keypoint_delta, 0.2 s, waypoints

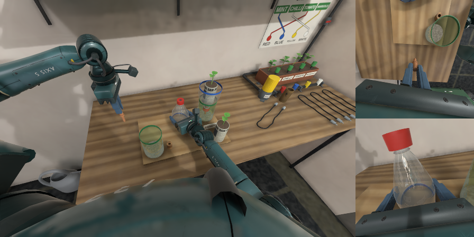R 10 523 490, -46 26 85, 88 -1 48, 85. L -216 355 366, 1 100 1, 11 1 -99, 12. Base. Head 14 48. Camera 1325, 0 75 67, 100 0 0

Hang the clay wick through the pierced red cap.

R500500500504500502496500498 L485497498498500503499501494 B500500500
